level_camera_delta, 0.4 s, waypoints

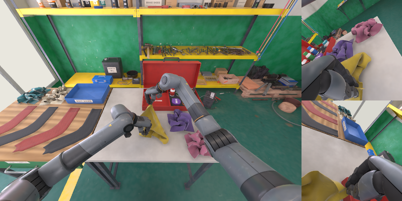R 0 502 536, 0 100 0, -81 0 58, 0, tips 16 46 123, 24 55 125, 6 48 124, -14 42 56. L -33 572 358, 0 100 0, -91 0 -41, 0, tips 16 -39 125, 24 -52 125, 6 -51 124, -14 -43 56. Base. Head 0 42. Camera 1461, 0 67 74, 100 0 0

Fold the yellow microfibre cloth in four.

R500500500t504523489i499486494m500489493r500500500 L499497501500499500500t506459478i498523489m500517489r500500500 B500500500 E499500
